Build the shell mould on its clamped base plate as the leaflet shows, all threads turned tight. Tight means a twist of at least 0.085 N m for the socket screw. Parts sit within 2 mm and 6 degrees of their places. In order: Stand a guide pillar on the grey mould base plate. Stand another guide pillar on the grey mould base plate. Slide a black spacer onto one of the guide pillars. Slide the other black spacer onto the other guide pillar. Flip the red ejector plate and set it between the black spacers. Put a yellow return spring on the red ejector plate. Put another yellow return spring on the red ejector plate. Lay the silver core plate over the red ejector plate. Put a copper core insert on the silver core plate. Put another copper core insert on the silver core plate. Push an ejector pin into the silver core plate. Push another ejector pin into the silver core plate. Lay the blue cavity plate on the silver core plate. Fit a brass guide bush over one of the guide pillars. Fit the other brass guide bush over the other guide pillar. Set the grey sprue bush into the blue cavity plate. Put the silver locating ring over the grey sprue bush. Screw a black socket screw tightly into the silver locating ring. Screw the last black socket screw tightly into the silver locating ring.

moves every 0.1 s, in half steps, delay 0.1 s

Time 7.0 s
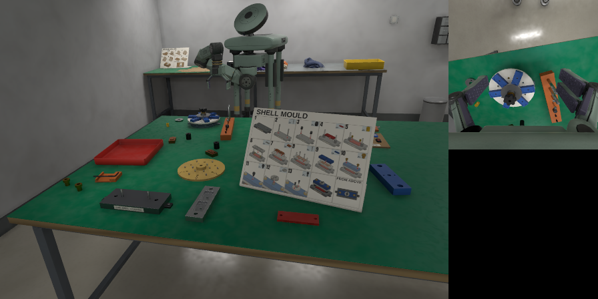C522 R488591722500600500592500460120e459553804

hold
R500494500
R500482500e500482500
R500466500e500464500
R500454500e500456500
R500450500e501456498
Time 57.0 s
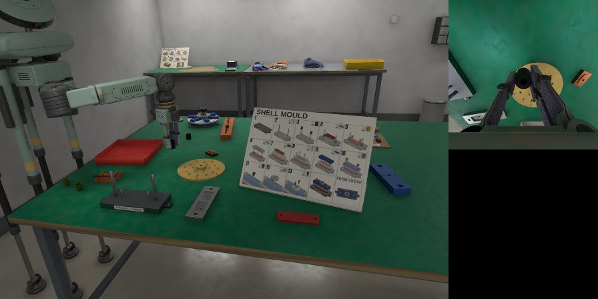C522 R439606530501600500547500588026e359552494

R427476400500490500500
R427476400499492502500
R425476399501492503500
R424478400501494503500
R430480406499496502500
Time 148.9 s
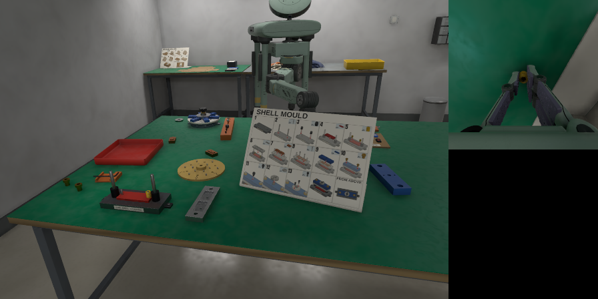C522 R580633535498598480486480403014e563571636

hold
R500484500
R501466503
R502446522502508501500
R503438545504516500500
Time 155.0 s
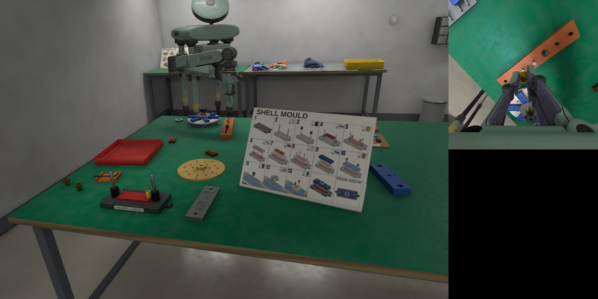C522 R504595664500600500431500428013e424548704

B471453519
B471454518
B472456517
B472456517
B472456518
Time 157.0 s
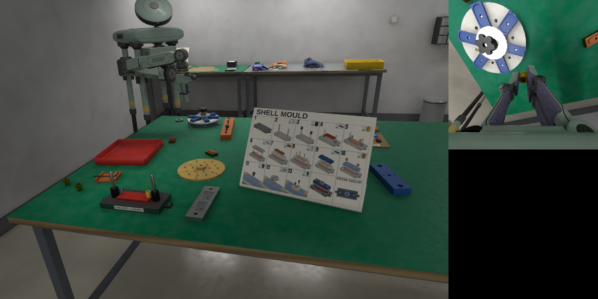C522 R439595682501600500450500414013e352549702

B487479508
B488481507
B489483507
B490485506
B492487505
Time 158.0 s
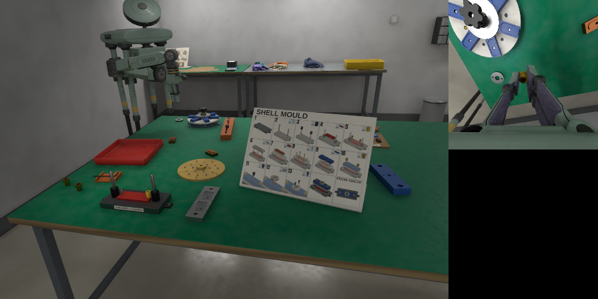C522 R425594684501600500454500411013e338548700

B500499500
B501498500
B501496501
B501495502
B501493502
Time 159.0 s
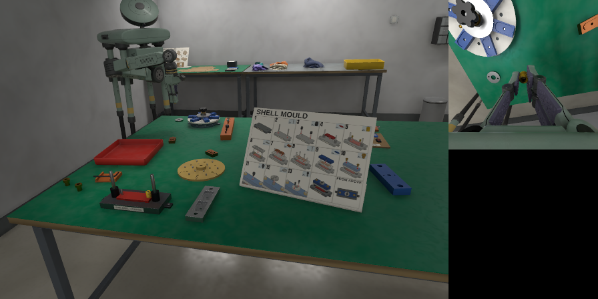C522 R424595680500600500455500411013e335548695

B504484505
B504482505
B505481506
B506480507
B506478507
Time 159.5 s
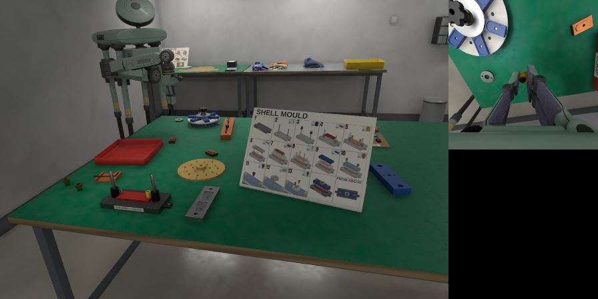C522 R421594674501600500456500410013e332548688

B506476507
B506475508
B507474508
B507473508
B508471509
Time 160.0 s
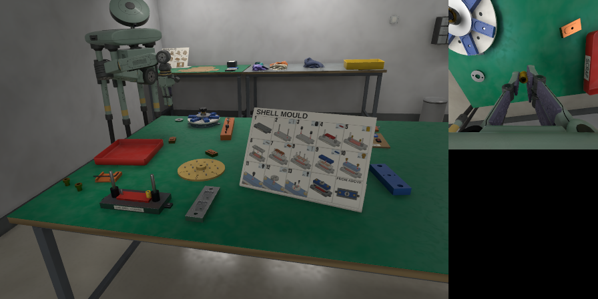C522 R417595665500600500459500409013e329549676

B508470510
B508468510
B508468510
B509466510
B509465511
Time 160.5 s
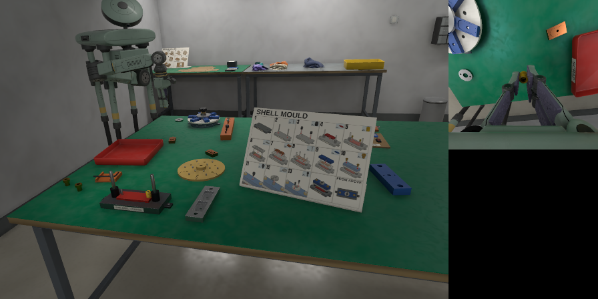C522 R413595654500600500462500407013e324548662

B510464511
B510463512
B510462512
B510462512
B511460512
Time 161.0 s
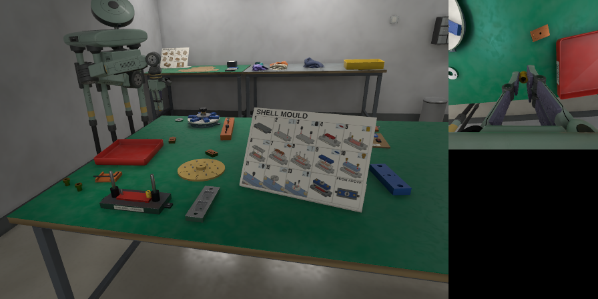C522 R409595640500600500466500406013e320548644

B511460513
B511459513
B511457513
B511457513
B511457514
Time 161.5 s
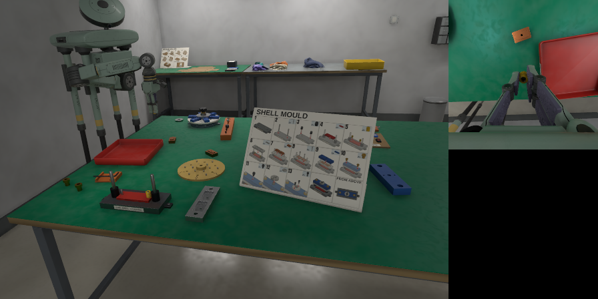C522 R405595624500600500471500404013e315548624

B512456514
B512455514
B512455514
B512455514
B512455514
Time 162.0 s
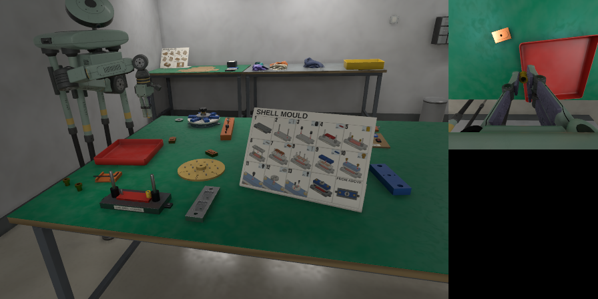C522 R401595607500600500476500403013e312548602

B513453515
B513454515
B512454514
B512454514
B512453515
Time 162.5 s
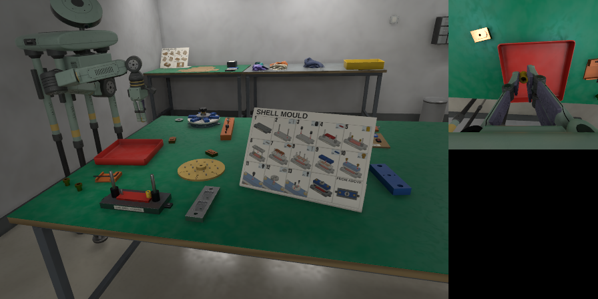C522 R398595589500600500482500402013e310548580

B512454514
B513453515
B513454515
B513453515
B512454514
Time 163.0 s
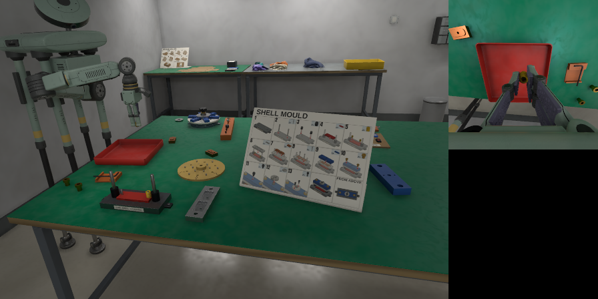C522 R397595571500600500487500401013e308548556

B512455514
B512455514
B512455514
B512456514
B512455514
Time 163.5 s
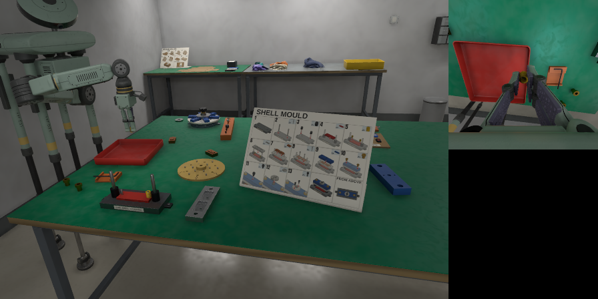C522 R396595553500600500493500400013e309548533

B511456513
B511457513
B511457514
B511459513
B511459513
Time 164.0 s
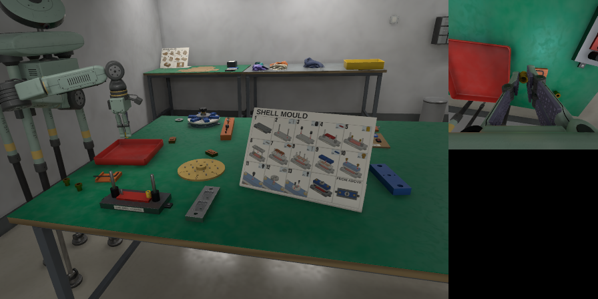C522 R396595535500600500498500400013e310548511

B511460512
B511461512
B510462512
B510462512
B509464511
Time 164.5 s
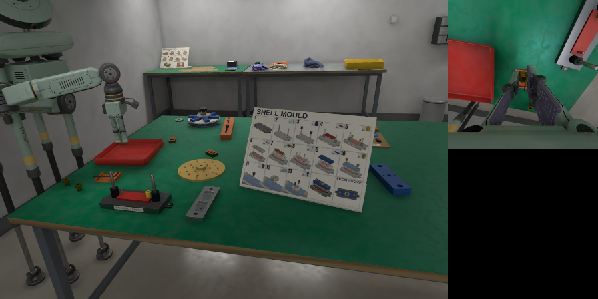C522 R397595519500600500503500400013e312548491

B509464511
B509465511
B509467511
B509468510
B508469509
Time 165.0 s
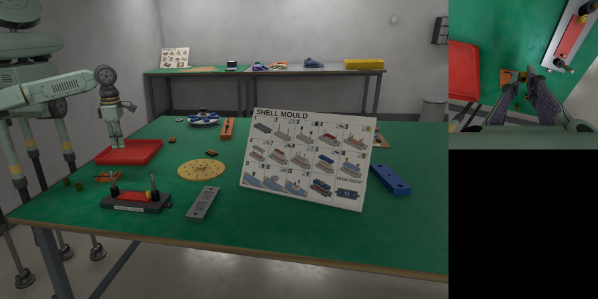C522 R398595506500600500507500400013e315548474

B508470509
B507472509
B507473509
B507474508
B506476507
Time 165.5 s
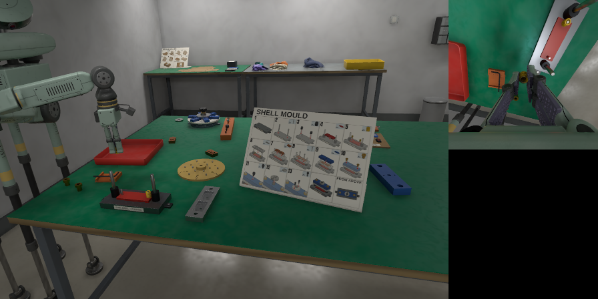C522 R400595494500600500510500401013e317549459

B506477507
B506479507
B505480507
B505481506
B504483505
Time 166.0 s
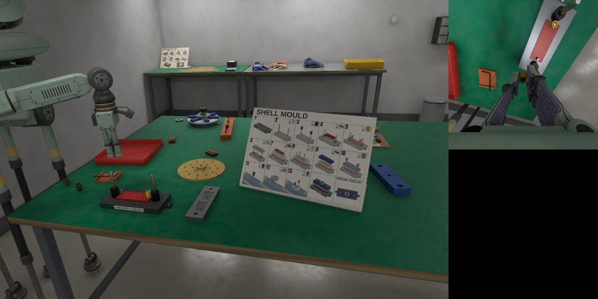C522 R401595485500600500513500401013e320548449

B504485505
B504487504
B503488504
B503489503
B502491503
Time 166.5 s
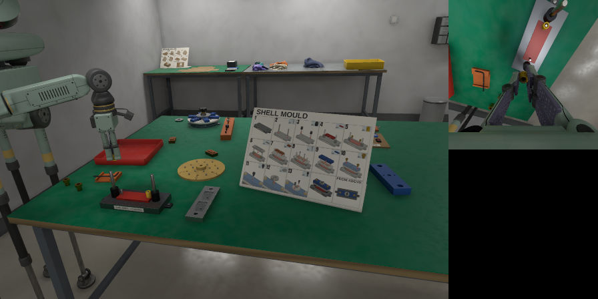C522 R403595480500600500515500401013e322548441

B502492502
B501494502
B501496501
B501498501
hold
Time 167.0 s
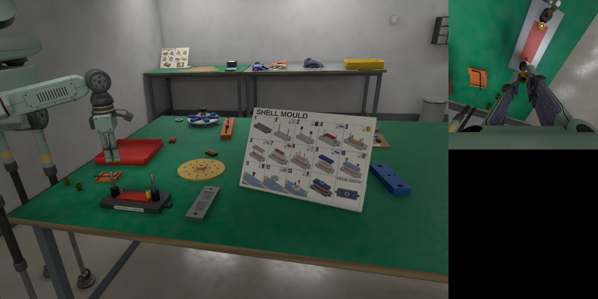C522 R403595477500600501515500401013e323548438

hold
hold
hold
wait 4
R502514496
R505526491500502500500
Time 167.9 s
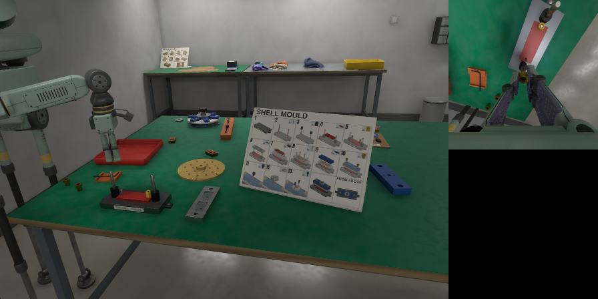C522 R403595477500600500516500401013e323548438

R506530489
R506530489500502500500
R503532495
R501536498
R500550500
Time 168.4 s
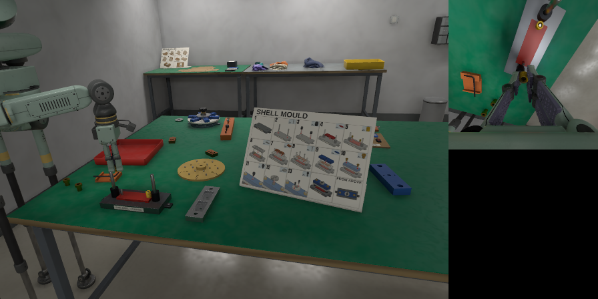C522 R404604475500600501514501401013e323552437

R500562500
R500564500
R500552500
R500538500
R500524500
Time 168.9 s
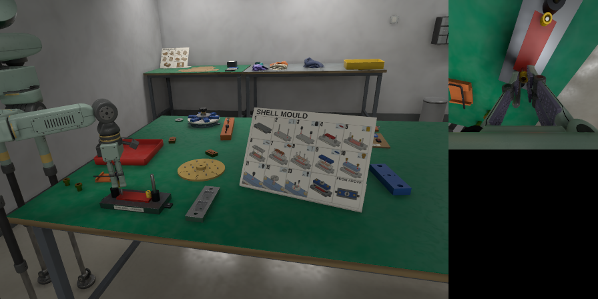C522 R405618475500600501514501401013e323559436

R499512502
hold
R500500500
hold
R500502500
R500512500
R500522500
